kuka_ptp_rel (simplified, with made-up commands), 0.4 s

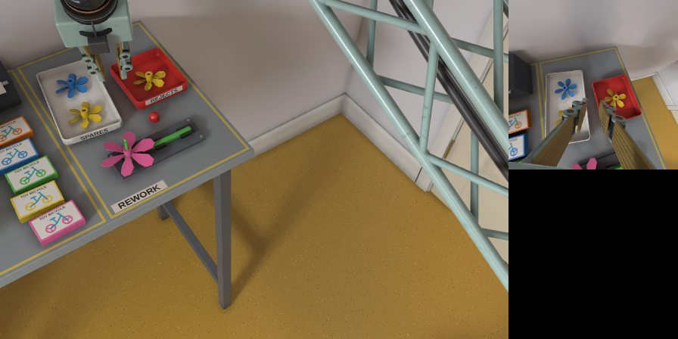R joints -8 53 87 -28 25 -124, 1015 78 92, 33 -15 -93, -40 -91 0, 32. Torso joints 154. Camera 164 361 871, 48 -38 -79, -58 -81 3

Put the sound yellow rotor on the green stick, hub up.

PTP_REL {A1 -3.96, A2 0.74, A3 -0.60, A4 1.12, A5 0.65, A6 -1.41}
